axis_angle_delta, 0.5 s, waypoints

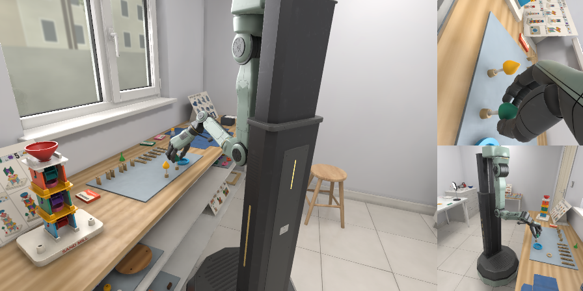R 464 130 78, 43 6 -90, -13 99 0, 30, tips 19 31 149, 31 80 150, 8 80 150, -13 48 80. Base. Camera -619 632 595, 76 -55 -35, -57 -82 4

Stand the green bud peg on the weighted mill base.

position: 0.0 0.0 1.3; gripper: 1.5; thumb: 0.0 0.5 -0.1; index: 0.0 -0.2 -0.1; middle: 0.0 -0.2 -0.1; ring: 0.0 0.0 -0.4
base: 0.0 0.0 0.0
